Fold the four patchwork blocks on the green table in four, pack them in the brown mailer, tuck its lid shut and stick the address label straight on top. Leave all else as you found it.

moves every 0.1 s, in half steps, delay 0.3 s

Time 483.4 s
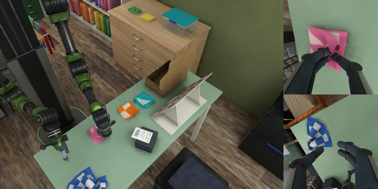C551 R412763360512597480452524585033t500474646i512524647m488524647e327732433 L447799412469590531563544436000t500507646i512495648m488497648e412720480

L502500501497500496500t500492496i500506497m500505497
L503500499496500495500t500503499i500495499m500494499
L504498500492500493500t500501499i500498499m500496499
L506498497488500489500t500510499i500489499m500487499
L508498493485500485500t500504500i500495500m500495500
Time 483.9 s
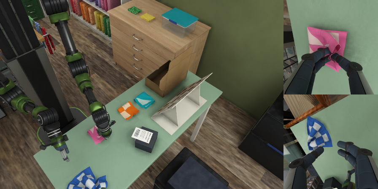C551 R412763359512597480452524585033t500474646i512524647m488524647e327732433 L447799412470591530563542435000t500507646i512495647m488496647e412720480

L517498482482500483500t500508500i500491500m500492500
L526496473481500480500t500504500i500495500
L531490469478500478500t500505500i500495500m500495500
L529482468476500477500t500503500i500497500
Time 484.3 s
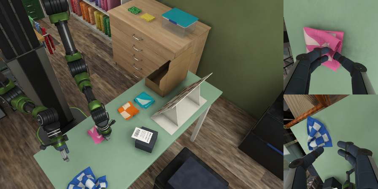C551 R412763360512597480452524585033t500474646i512524647m488524647e327732433 L449799411476594525566535433009t500514645i512488646m488487646e410722483

L520470477475498479500
L511460485478498483500t500503500i500497500m500497500
L500444488475496484500
L492432486470494483500t500504500i500496500m500496500
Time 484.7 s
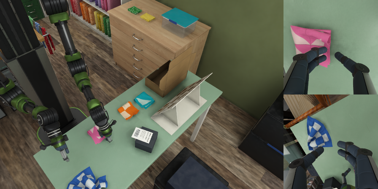C551 R412763359512597480452524585033t500474646i512524647m488524647e327732433 L454798406487598513569519430019t500519645i512482646m488483646e408723485

L486422481469492482500
L480416478469490482500t500503500i500497500m500496500
L473412471471486482500t500502500
L467414468475484484500t500502500i500498500
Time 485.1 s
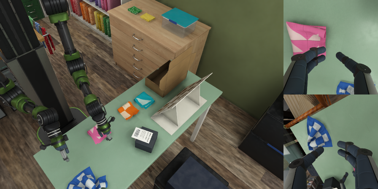C551 R412763360512597480452524585033t500474646i512524647m488524647e327732433 L454789403496600499572502430026t500522645i512479646m488479646e404727491

L466426467480486487500i500498500
L472442473485488489500m500499500
L480464482
hold
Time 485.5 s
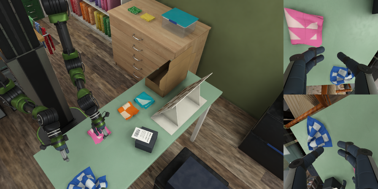C551 R412763360512597480452524585033t500474646i512524647m488524647e327732433 L451776398506598483576484437031t500525645i512477646m488476647e399730497

hold
L497496501
hold
hold
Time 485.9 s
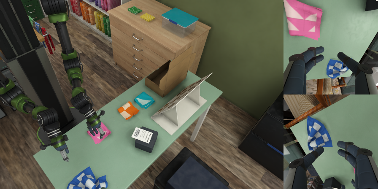C551 R412763359512597480452524585033t500474646i512524647m488524647e327732433 L448770395511597479578479441033t500525645i512475646m488476647e397730497

hold
B500499500
B499491499
B499477497
B498462495
B497452494
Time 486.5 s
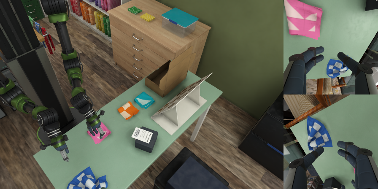C551 R412763359512597480452524585033t500474646i512524647m488524647e327732433 L447770394511597479578479441033t500525645i512475646m488476647e397730497

B497451493
B497458494
B498472496
hold
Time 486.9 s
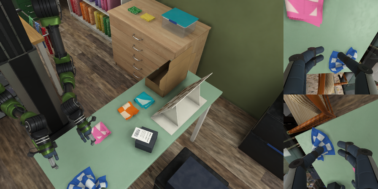C551 R398763347512597479453524585033t500474646i512524647m488524647e316732424 L434770382510597479577479439033t500525645i512475646m488476647e387730487

hold
L510500510
hold
hold
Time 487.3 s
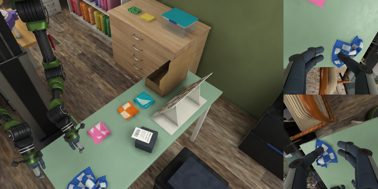C551 R388763339512597480454524586033t500474646i512524647m488524647e305732415 L424770373511597479576479439033t500525645i512475646m488476647e377730478

hold
hold
hold
hold
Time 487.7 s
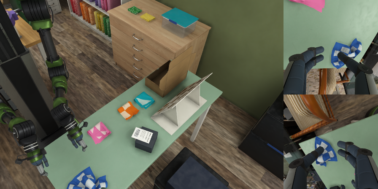C551 R390763341512597479454524586033t500474646i512524647m488524647e306732416 L426770375510597479576479439033t500525645i512475646m488476647e378730478

hold
hold
hold
hold
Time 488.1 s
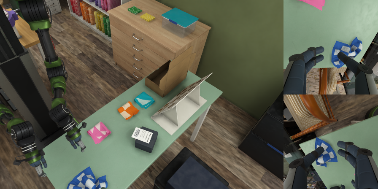C551 R389763340512597479454524586033t500474646i512524647m488524647e306732416 L426770374510597479576479439033t500525645i512475646m488476647e378730478

R518502492499502497500t500502500i500499500m500498500 L503500486495502502500
R542506482498502495500t500505500i500496500m500496500 L511502472489504503500t500496499i500503499m500503499
R572518469496504491500t500504499i500497500m500497499 L522506453481506505500t500497500i500503500m500503500
R589530460495506488500t500504500i500497500m500496500 L527512439476508507500t500498500i500501500m500502500
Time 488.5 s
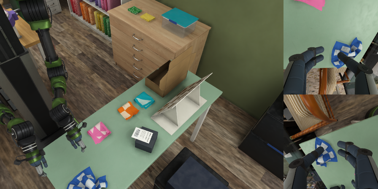C551 R389763340512597479454524586033t500474646i512524647m488524647e306732416 L426770374510597479576479439033t500525645i512475646m488476647e378730478

R593542453494508485500t500501500i500499500m500499500 L528520433470510508500t500495498i500504499m500504499
R588550453494508485500t500505499i500497499m500497499 L526526432467512509500t500496500i500504500m500504500
R577560456494508485500t500503500i500497500m500497500 L523534437467512509500
R566566459494506485500t500505500i500496500m500495500 L521540441468512508500t500498501i500503501m500503501
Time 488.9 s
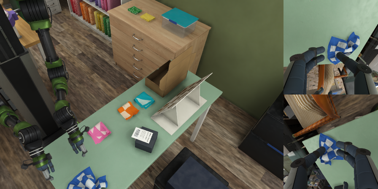C551 R400766335516596477458527586025t500479645i512521647m488520647e312730412 L429772367506595469575475438028t500523645i512478646m488478646e380729475

R555578462495504488500i500496500 L520556444476508505500t500497501i500504501m500504501
R544590463498502492500t500501500i500500501m500499500 L519572446484504505500t500496500i500504500m500504500
R531604469t500505498i500496499m500496499 L514592455t500498499i500502499m500502499
R517608478t500501500i500498500m500498500 L509602468496500500500t500494498i500505498m500505498
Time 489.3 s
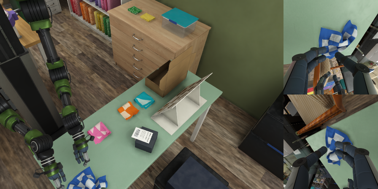C551 R413776328522594474464533587017t500483645i512518646m488517647e322726406 L433777356499589454572468438020t500518645i512482646m488482647e383727472

R508596490t500503499i500497499m500497499 L504594484t500498500i500502500m500502500
R501576498t500507497i500495498m500495498 L497574496t500495498i500504499m500505499
R498546503t500499501i500500501m500501501 L495544502t500492497i500507498m500507498
Ri500501501m500502501 Lt500503501i500499501m500499501
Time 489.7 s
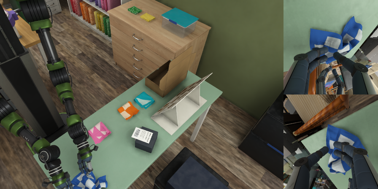C551 R419792322524593473465534587011t500486645i512515646m488514646e330721400 L435792348498586449572466439010t500514644i512486646m488486646e388722463

Rt500495502
hold
hold
hold
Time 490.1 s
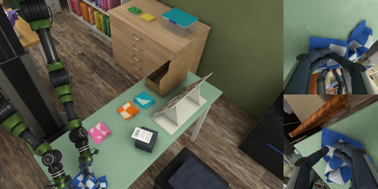C551 R419800322524593473465534587011t500486645i512514646m488514646e334717397 L435800348498586449572466439004t500511644i512489645m488490646e391718457

Lm500499500
hold
R496494503
hold
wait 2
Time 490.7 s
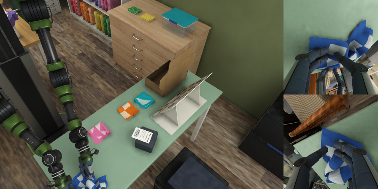C551 R419800322524593473465534587013t500485645i512514647m488514646e334717397 L435800348498586449572466439012t500515645i512486647m488486647e391718457

hold
R499500502 L498498503
R499504502 L498502503
R499506502 L498504503
R498506503
R499506502
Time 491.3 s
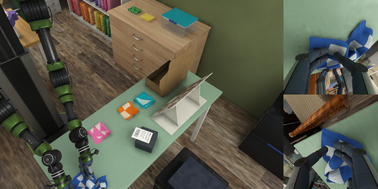C551 R419800322524593473465534587013t500485645i512514647m488514646e334717397 L435800348498586449572466439012t500515645i512486647m488486647e391718457

R499508502
R494506506 L498500508
R487504516500498500500 L495500518502500501500i500498501
R477502529503496499500i500504502 L491500532503498502500
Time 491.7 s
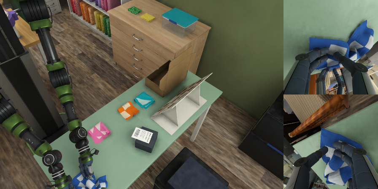C551 R419801322524593473465534587012t500485645i512513646m488514646e335717397 L435800348498586449572466439012t500515645i512487646m488486647e391717456

R468502542504494500500i500506503 L485500547504496500500i500496501
R460502551504492500500i500507503 L481500558506496501500
R456502558504492500500i500508504 L478500563506496501500i500495502
R455504560504490500500i500509503 L477500563506496501500i500494502
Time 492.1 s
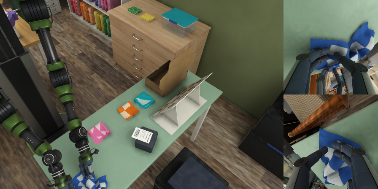C551 R418802324524593474464534587010t500485645i512510645m488513646e333718398 L435801349498586449572466439011t500515645i512489646m488486647e390719458

R456506558506490501500i500510503 L477502563506496501500
R456506558506490501500i500510503 L475504562508496502500i500494502
R458506559506490501500i500511504 L475504562508496502500
R458506559506490501500i500512504 L473504561508496502500
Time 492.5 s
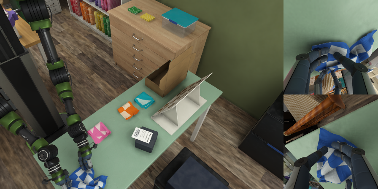C551 R412801332525594477461532586010t500485645i512510645m488514646e323725405 L432801358499588452573468440011t500515645i512488646m488486647e385725469

R458506559506490501500i500513504 L471504560506496501500i500493503
R456506558506492501500i500514505 L470504559506496501500
R455506560506492501500i500514505 L470504559506496501500i500492503
R455506560506492501500i500515505 L469504560506496501500i500491503
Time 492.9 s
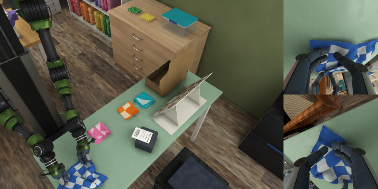C551 R406802340526595481456529585010t500485645i512510645m488514646e314730412 L428801367499589455575471441011t500515645i512488646m488486647e381729478

R457508561506492501500i500515505 L469504560506496501500
R457508561504492500500i500516505 L469504560506496501500i500490503
R457508561504492500500 L468504558506496501500
R455508560504492500500i500516505 L468504558506496501500i500489503
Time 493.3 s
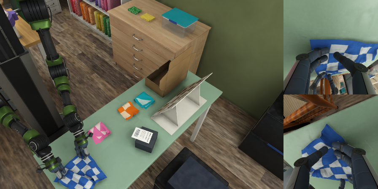C551 R400801349527595484452527583011t500485645i512511646m488514646e306732417 L424801376500591458576473441011t500515645i512488646m488486647e377732486

R455508560506492501500i500517505 L465504558506496501500
R455508560506492501500 L465504558
R455506560506494501500i500518505 L465506558505496503500i500490503
R455506560506494501500 L463504557506496501500
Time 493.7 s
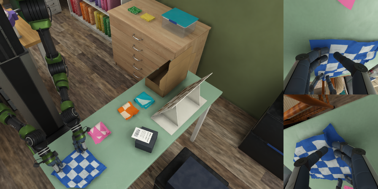C551 R394801358527595487448526582011t500485645i512512646m488514646e297734423 L419801385500592461578475442011t500515645i512487646m488486647e373734495

R455506560506494501500 L463504557506496501500i500489503
R455508560506492501500i500517504 L462504556506496501500
R455508560506492501500i500517504 L463504557
R456508558506492501500 L462504556505496503500i500490504
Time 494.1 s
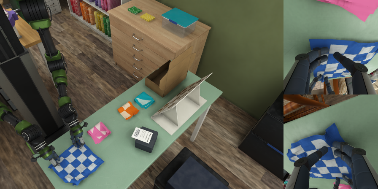C551 R387801367527596491445523580012t500485645i512514647m488514646e289734428 L414801394500593463579477443012t500515645i512487646m488486647e369734503

R457506561504492500500 L462504556506496501500
R457506561504492500500 L460504555506496501500
R457506561504492500500 L458506555506496501500
R457506556506492501500 L459504553
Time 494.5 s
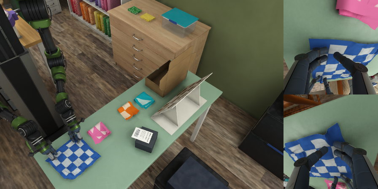C551 R381801375527596494442521578013t500485645i512515647m488514646e281734432 L408801402501594466580479444012t500515645i512486646m488486647e366734511

R461506554i500514503 L461504549503496502500i500490503
R464506548504494500500i500513503 L466504545503498502500
R470506541504496500500i500512503 L471504536503498502500
R476506530i500511503 L478504527
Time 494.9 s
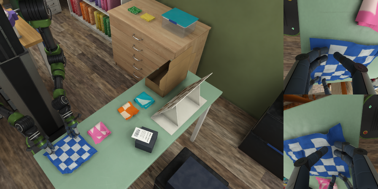C551 R375801384527596497438520576014t500485645i512517647m488514646e273732435 L402801410501595468581481445012t500515645i512486647m488486647e365733519

Ri500510503
R492506510502498501500i500509503
Li500491502
Ri500508503
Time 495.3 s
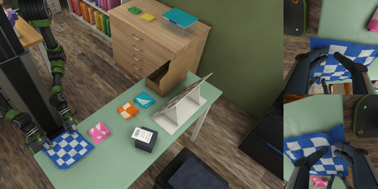C551 R370801390527596500436518575014t500485645i512518647m488514646e267731437 L397801416501595470582482446013t500515645i512485647m488486647e364732525

hold
R496506503i500508503 L498504503
R494506506i500507503 Li500492502
R491506509 L497504505502498501500
